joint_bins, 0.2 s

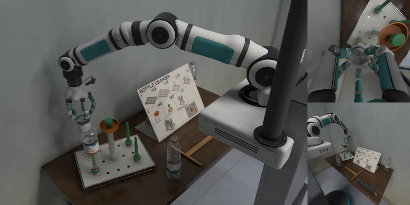R joints -28 67 50 -1 64 -107, 695 336 282, -1 -2 -100, -70 71 -1, 55, tips 0 -35 147, 33 -11 147, 22 30 147, -21 28 147, -33 -11 147. Torso joints 964. Base. Camera -250 853 997, 58 -60 -54, -73 -69 -2

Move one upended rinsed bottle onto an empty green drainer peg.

128 134 126 128 124 128 64 128 128 128 128 128 128 128 128 128 128 128 128 128 128 128 128 128 128 128
